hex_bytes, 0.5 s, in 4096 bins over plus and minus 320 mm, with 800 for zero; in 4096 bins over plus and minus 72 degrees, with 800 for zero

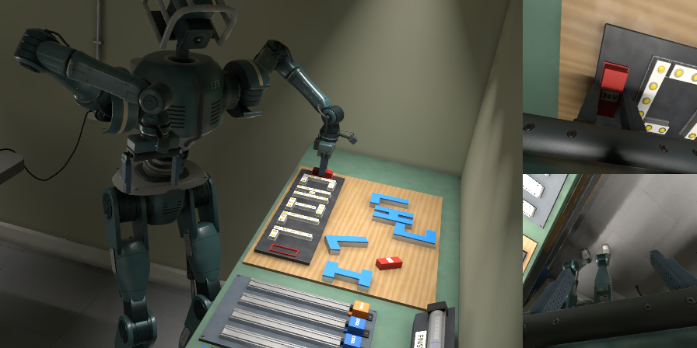R -174 689 1376, 0 100 0, -83 0 -56, 110. L 331 934 2112, 0 100 1, -27 1 -96, 27. Base. Camera 977, 5 42 91, 99 -12 0

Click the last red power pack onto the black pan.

8008008008008008000008018007DF800800800A82800800800
